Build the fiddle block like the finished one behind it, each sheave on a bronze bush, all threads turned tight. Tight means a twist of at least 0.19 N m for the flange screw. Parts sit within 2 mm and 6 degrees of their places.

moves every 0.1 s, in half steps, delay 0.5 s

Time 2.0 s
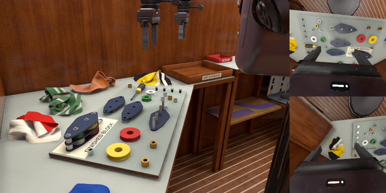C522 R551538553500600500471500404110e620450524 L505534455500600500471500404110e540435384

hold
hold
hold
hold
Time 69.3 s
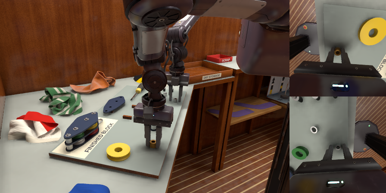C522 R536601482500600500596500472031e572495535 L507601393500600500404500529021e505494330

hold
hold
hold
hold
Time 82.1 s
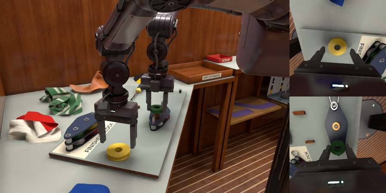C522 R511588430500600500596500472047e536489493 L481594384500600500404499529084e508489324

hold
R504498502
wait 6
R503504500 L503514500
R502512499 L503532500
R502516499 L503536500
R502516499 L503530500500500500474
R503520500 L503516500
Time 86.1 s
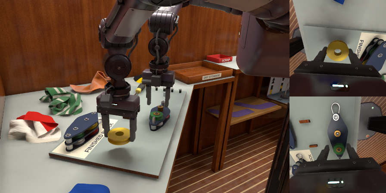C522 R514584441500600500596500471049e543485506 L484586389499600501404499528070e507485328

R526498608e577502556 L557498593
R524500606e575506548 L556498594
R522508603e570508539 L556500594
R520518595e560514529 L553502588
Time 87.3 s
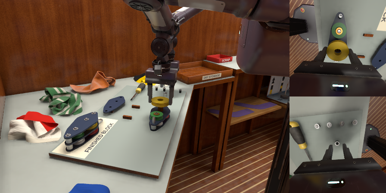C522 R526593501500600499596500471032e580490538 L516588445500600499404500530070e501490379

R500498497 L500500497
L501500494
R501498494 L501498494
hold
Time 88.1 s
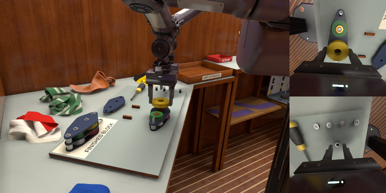C522 R526593501500600500596500471032e580490538 L516588445500600500404500529070e501490378

hold
hold
hold
hold
L502498496
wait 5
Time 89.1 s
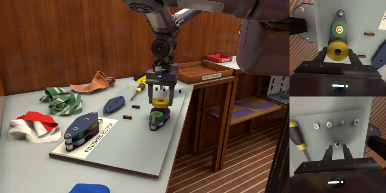C522 R526593501500600500596500471032e580490538 L516588444500600500404500529070e501490378

hold
R502514499 L502506499
R502530499 L501514502
R502536499 L501516502
R502530499500500500476 L502514499
R503516497 L503520497
L503522497
L503514497
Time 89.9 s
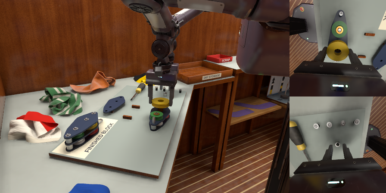C522 R526597501500600500596500471032e579492538 L516590445500600500404500529070e501491379

hold
hold
hold
L500498497
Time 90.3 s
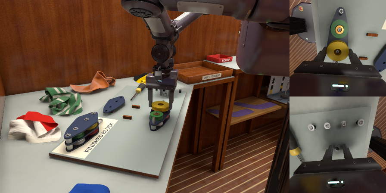C522 R526601501500600500596500471032e578494537 L516594445500600500404500529070e501494380

hold
hold
hold
L502498499500500500510
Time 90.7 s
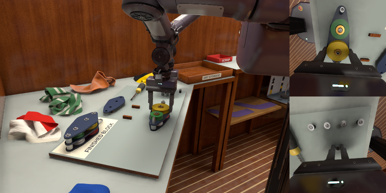C522 R526601501500600500596500471017e578494538 L516595445500600500404500529070e501494380

hold
hold
hold
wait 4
R502474499 L502474496
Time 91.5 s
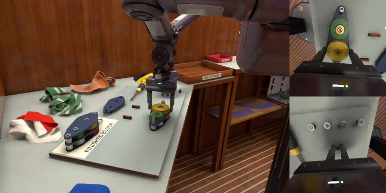C522 R526601501500600500596500471017e578494538 L516595445500600500404500529080e501494380

R499446496 L501448492
R498426478 L493436469e497454464
R494422458 L486438442e498434440
R488446428 L477456418e498446422
R480478403 L473478403502498499500e498472406
R477496392 L471490397
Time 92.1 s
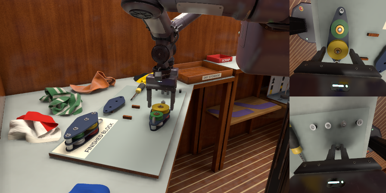C522 R526595501500600500596500471017e580492538 L516589445500600500404500529080e501491378

R477496390 L471490397500500500500
R480496393 L473490401
R481496394e422490429 L475488399e527494403
R480494393e426478418 L475488399e534494405
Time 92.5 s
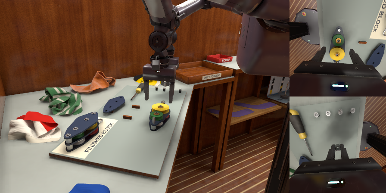C522 R523584486500600500596500471017e571487534 L511580428500600500404500529080e500481361

R478494394e434488415 L472488399e541500408
R478496394 L472488399e546506411
R480496396 L473488401
R480494396 L473488401
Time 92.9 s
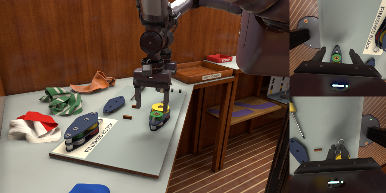C522 R518584462500600500596500471017e553486520 L504578406500600501404500529080e504479338

R481496400e465488402 L475490402
R486500419e476484414 L473488403498498501500
R489502442 L476488406
R494502471 L479490424
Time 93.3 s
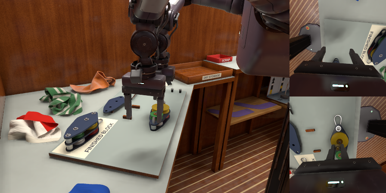C522 R512583439501600500596500471017e540485501 L498575383500600501404500529080e515480316

L485492443
L492494471
R503500503
hold
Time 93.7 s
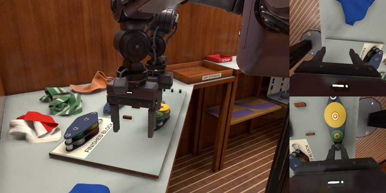C522 R508583420500600500596500471017e534484483 L492573361500600501404500528080e529487301

R503498500 L503500500
hold
hold
R503498503 L503498503
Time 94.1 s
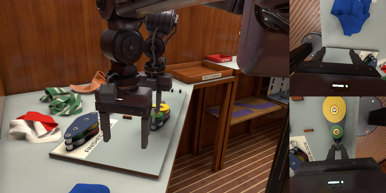C522 R508583419500600500596500471017e534485482 L489572353500600501404500528080e534489297

R504498505 L502496506
hold
L504498502
hold
hold
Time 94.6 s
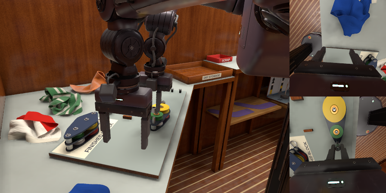C522 R508583419500600500596500471017e534485482 L489572353500600500404500528080e534489297

hold
hold
hold
R503512503
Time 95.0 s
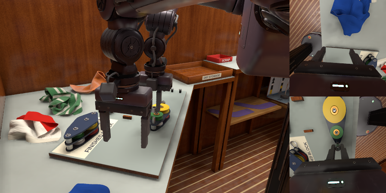C522 R508583419500600500596500471017e534485483 L489572354500600500404500528080e534489297

R503522503
R503524503
R503522503
R504518502
R503516500
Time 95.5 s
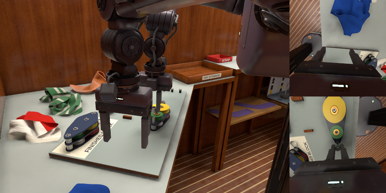C522 R508584419500600500596500471017e534485483 L489572354500600500404500528080e534489297

R503522500
R501526502
R501516502
hold
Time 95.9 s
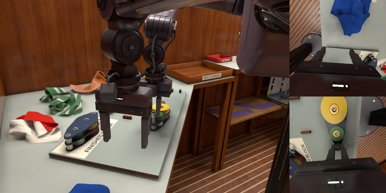C522 R508589420500600500596500471017e533488482 L489572354500600500404500528080e534489297

hold
R504498502501500502510
hold
hold
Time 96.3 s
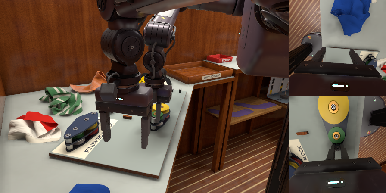C522 R508594420500600500596500471017e532491481 L489572354500600500404500528080e534489297

hold
hold
hold
hold
hold
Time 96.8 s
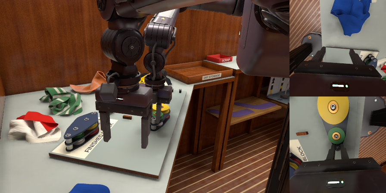C522 R508594420500600500596500471021e532491481 L489572354500600500404500528080e534489297

R501476502
R496454508500500500540
R477452529500500500540e508468519
R459462551500500500540e510470525
R446478567500500500540e511480530
R441492573499500498540e509492526
